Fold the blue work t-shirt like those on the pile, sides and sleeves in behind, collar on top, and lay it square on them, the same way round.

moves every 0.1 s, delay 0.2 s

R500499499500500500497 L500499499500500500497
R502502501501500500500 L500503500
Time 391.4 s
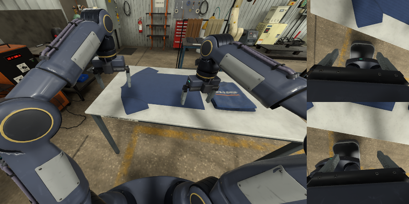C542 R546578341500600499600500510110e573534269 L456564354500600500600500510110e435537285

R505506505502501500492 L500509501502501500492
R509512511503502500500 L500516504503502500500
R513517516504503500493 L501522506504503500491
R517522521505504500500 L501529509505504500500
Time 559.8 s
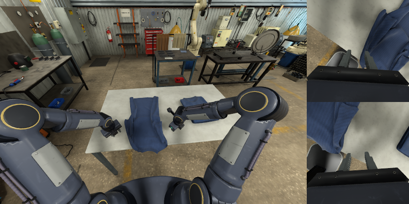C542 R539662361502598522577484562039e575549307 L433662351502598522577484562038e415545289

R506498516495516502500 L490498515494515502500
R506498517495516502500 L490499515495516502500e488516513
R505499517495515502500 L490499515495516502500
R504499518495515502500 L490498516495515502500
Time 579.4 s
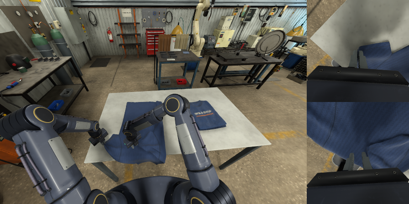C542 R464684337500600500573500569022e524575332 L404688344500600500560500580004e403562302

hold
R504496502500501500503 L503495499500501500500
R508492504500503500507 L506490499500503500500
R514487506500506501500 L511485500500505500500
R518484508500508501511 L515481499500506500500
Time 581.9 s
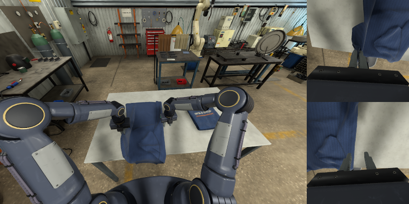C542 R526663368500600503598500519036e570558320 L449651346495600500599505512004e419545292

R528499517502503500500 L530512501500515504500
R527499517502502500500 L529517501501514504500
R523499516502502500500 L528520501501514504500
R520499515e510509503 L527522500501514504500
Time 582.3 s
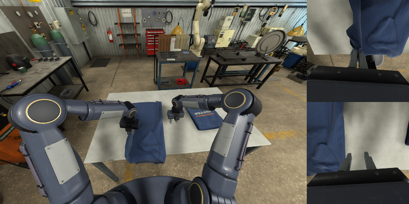C542 R541663376499600505599500512036e576560319 L463654346488599502599512488004e428549302

R517499514501502500500 L526522500501513504500
R516500514 L527522500501513504500
R515499515502501500500 L527523501502513504500
R513499514 L526523501503512504500
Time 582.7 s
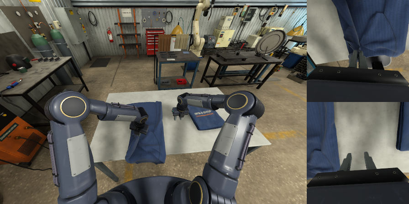C542 R549663383499600507600500510036e580563319 L475664347483598506593518469004e439554311

R511499513 L525523500503512504500
R508499512501500500500 L525524500503513504500
R506499510 L524525501502511504500
R503499507 L523523502503509504500e529522511
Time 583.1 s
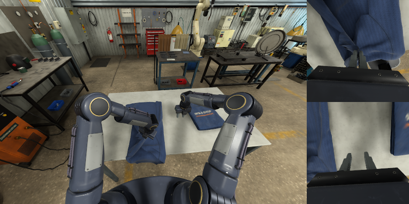C542 R554663389499600508600500509036e581565321 L485673348479597512586524455004e449559315

R501499505 L522522501503508504500e528521509
R500498504 L519519500502507503500
R500498502 L513514501502505502500
L509510500502504501500
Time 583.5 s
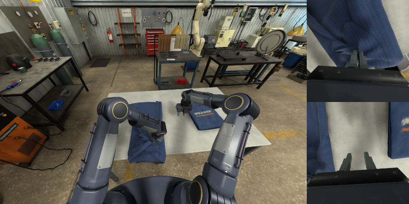C542 R556663393499600509600500509036e581568322 L496685348474595519576532443004e465570320

L504505499
hold
hold
hold
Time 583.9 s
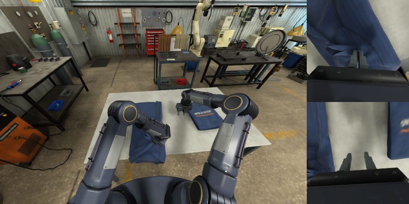C542 R556663393499600509600500509036e581568322 L499689349474594522572534440004e469572320

hold
hold
R498499499 L498499499
hold
R498499499
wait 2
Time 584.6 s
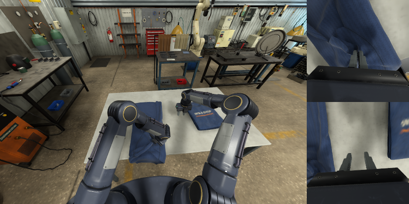C542 R556663393499600509600500509036e580568323 L499688349474594522573534440004e468572320

L503503497
L506505495499500499500
L508506494498500497500
L508506494497500496510
L506506495497500496500
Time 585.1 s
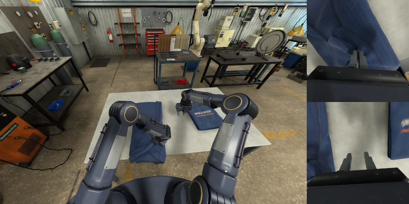C542 R556663393499600509600500509036e580568323 L501690348475594521573533440004e469573321

L504504496497500496518
L502502497496501495500
L501501497496500495500
L503501496495500494500
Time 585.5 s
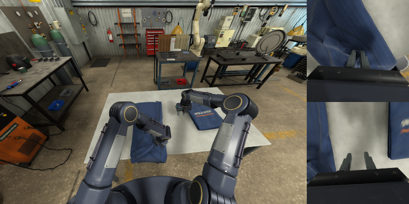C542 R556663393499600509600500509036e580568323 L504692346480597516575526439022e467575323

L507501494494500493500
L509501492494500492500
L511500490494500492500
L512499489494499493500
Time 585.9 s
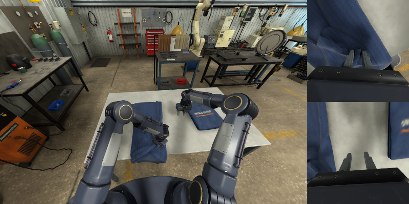C542 R556663393499600509600500509036e580568323 L505693345488599510576515437022e463576324

L513496489495498493500
L511491489497497495500
L507484491499496498500
L501477496500493500500
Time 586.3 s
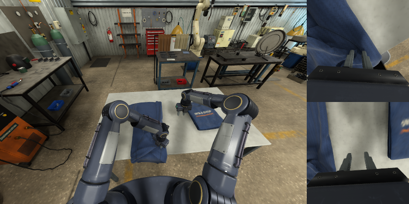C542 R556663393499600509600500509036e580568323 L511693341499600501578502438022e458578326

L496473501500492500500
L492477503500493500500
L489484504500494500505
L483484507500493500500
